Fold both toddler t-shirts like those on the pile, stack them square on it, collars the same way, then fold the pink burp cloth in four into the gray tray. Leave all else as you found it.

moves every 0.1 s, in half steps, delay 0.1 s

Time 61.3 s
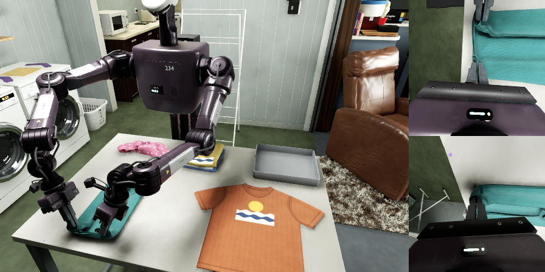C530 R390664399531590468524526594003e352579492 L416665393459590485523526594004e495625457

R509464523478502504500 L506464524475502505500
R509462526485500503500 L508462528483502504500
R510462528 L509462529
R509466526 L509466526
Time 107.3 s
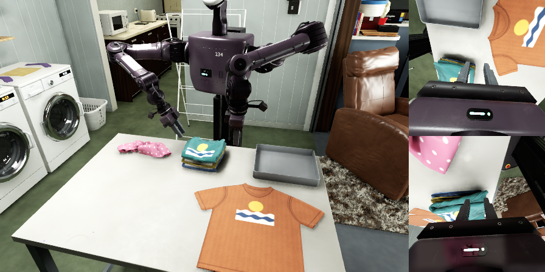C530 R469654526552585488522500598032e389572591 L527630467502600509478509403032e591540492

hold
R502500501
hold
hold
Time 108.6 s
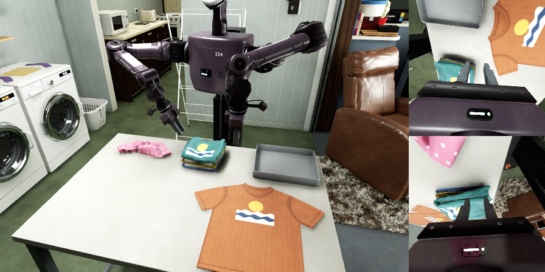C530 R470651521548587490522500598032e391568581 L527630467502600509478509403032e591540492

R515484452504502511500
R515492455504502511500
R516498451502502513500e537482429
R517504446504502514500e547478424
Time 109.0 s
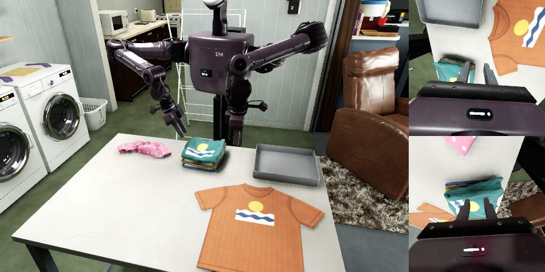C530 R474648509540591491523499597032e398564566 L527630467502600509478509403032e591540492

R519510445504500514500e551486425
R519514448502500513500
R514518459502502513500
R509520474502502513500
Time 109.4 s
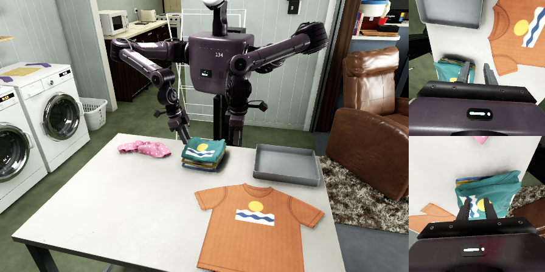C530 R478651497530595494524499597032e409562552 L527630467502600509478509403032e591541492

R503522487501502508500
R501524496
R499528502
R499530502
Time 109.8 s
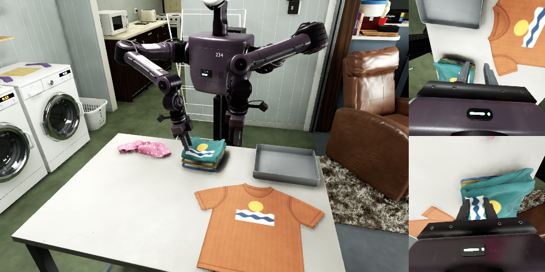C530 R479656494525597495525499597032e412565548 L527630467502600509478509403032e591541492

R502530501
R502528501
R500522503
R499516504
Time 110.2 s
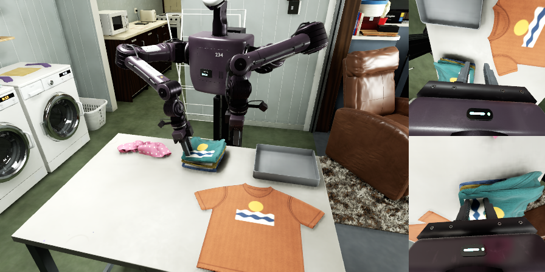C530 R479663494525597494525499597032e412568547 L527630467502600509478509403032e591541492

R499514504
hold
R499514504
hold
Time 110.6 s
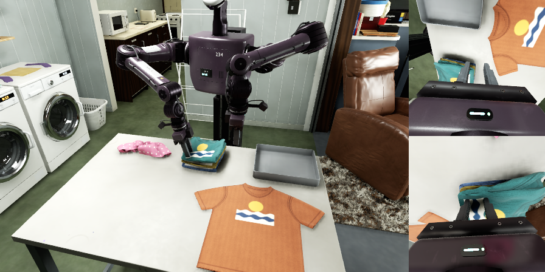C530 R479663494526596494525500597032e412568547 L527630467502600509478509403032e591541492

R499508504
R499498504
R499482504
R500466503
R500450503e502468504
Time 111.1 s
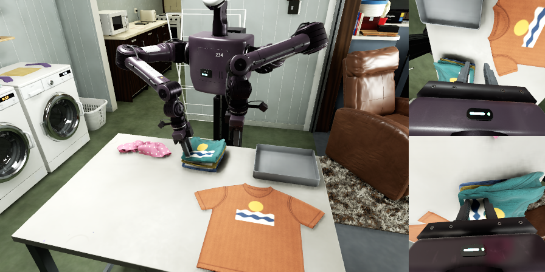C530 R479660494525597495525499597032e412567548 L527631467502600509478509403032e591541492

R499444504
R500462503
R500486503
hold
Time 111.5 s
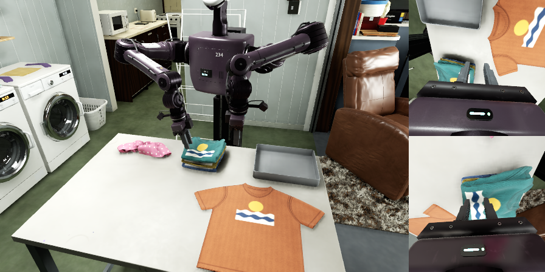C530 R479652494525597494525499597032e412562549 L527630467502600509478509403032e591541492

hold
hold
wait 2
R499500504
hold
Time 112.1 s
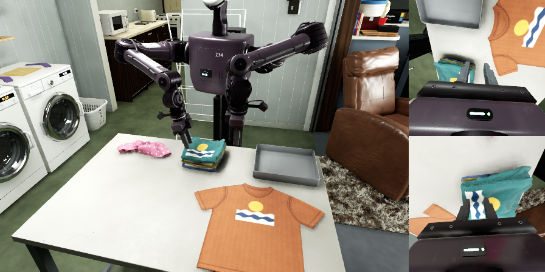C530 R479652494525597494525499597032e412562549 L527630467502600509478509403032e591541492

hold
hold
R494496500500502500500 L479512519498500506500
R489492498500506500500 L457524534496500510500
R484490494500508503500 L449530541497502513500
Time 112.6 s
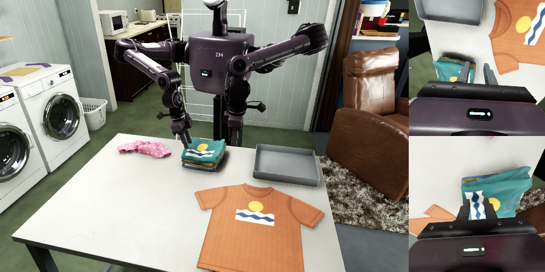C530 R478651493525597494528499596032e411561550 L521634471497600507478506403032e591542491

R482492493500508503500 L450530539497502513500e488512490
R482490493500510500500 L456532536497502513500
R481488491500512500503 L460534534497502513500
R479488490500512503500 L463534534497502513500
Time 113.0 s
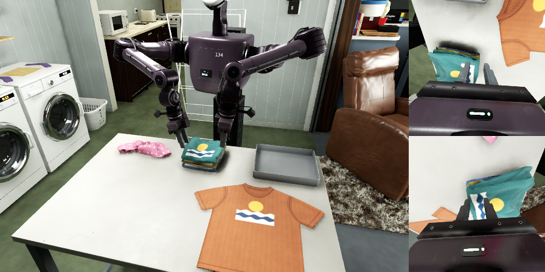C530 R474649491524597492534499594032e410561551 L513641478489599505476502403032e589546489

R478490492500512503500 L467534532497502513500
R477488490502512501500 L468536533
R477488490502512501500 L470538535
R477488490500512503500 L475538529
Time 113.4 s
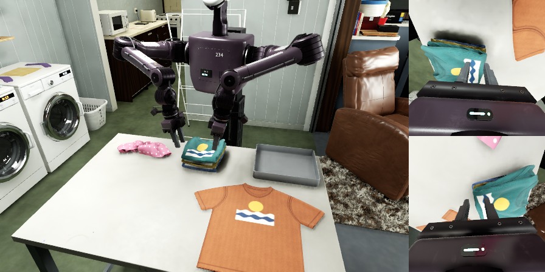C530 R468647488521597491544499590035e410560552 L505650486483599504475500403032e585550486

R477488490500512503500 L483536522
R479488490499512502500 L492532512
R481490491499512502500 L499530504
R482490493502510501500 L500528503e487510494
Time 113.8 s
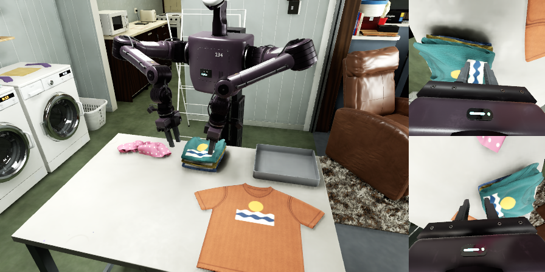C530 R464645486519598489551500586035e409559553 L503657487483599504475500403032e581553484

R484490494502510501500 L500528503
R485492495500508503500 L502524501
R487494497499506502500 L502520501
R493496499500504500500 L500516503
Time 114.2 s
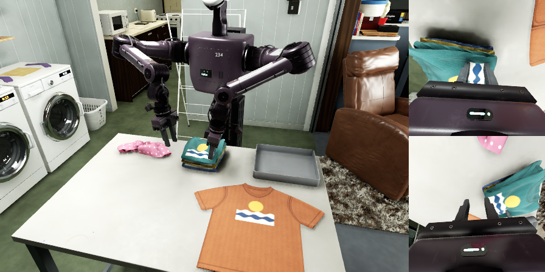C530 R461643484517598488556500583035e409558553 L503662487483599504475500403032e579556483

R499498502 L500512503
L502510501
L502512501
hold
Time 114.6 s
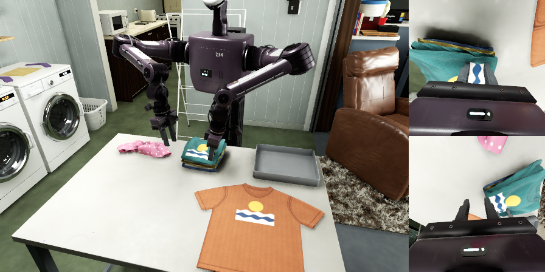C530 R461643485517598489557500582035e409558553 L503663487483598504475499403032e579556482

L500510503
L502500501
L502488501
L502470501
L503452500499500502500
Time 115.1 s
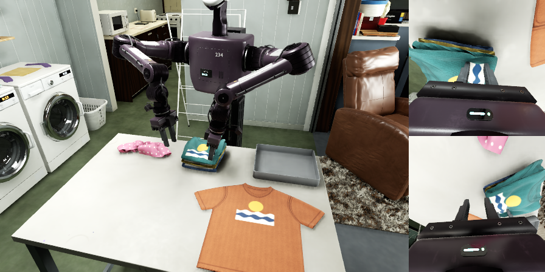C530 R461643484517598489557499582035e409558553 L503661487484599504475500403032e580555483

L504448498
L504456498
L502466491500506500500
L503474484500512500500
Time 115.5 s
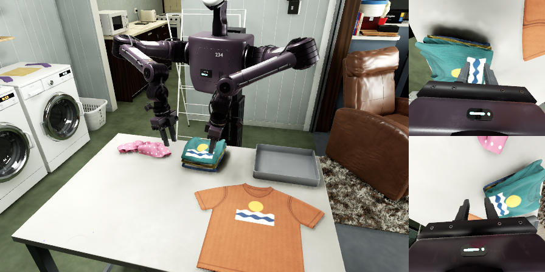C530 R461643484517598489557500582035e409558553 L504651486483598504474499403032e584551485

L505480476502516501500e506488505
L509482468502516501503e506488505
L513480458500516500500e509498502
L513482451500516500500e510512498
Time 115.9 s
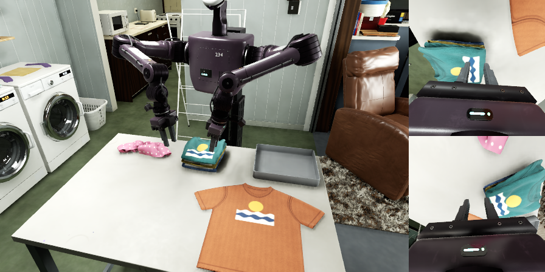C530 R461643484517598489557500582035e409558553 L505647480482598506463499407032e586549487

L514486441502516501500
L515486434502514501500
L518488428499514502500
L519490424499516502500e484512491
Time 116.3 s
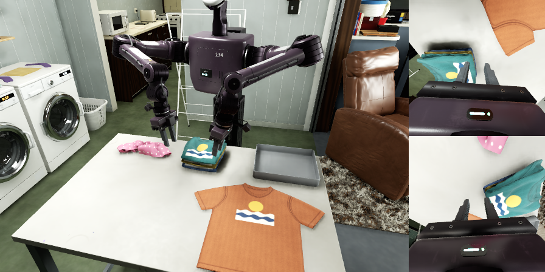C530 R461643484517598489557500582035e409558553 L509644466482598509453500412035e587550486

L521492418500516500500e476514488
L520496419500514500500
L512496450499508502500
L503498487
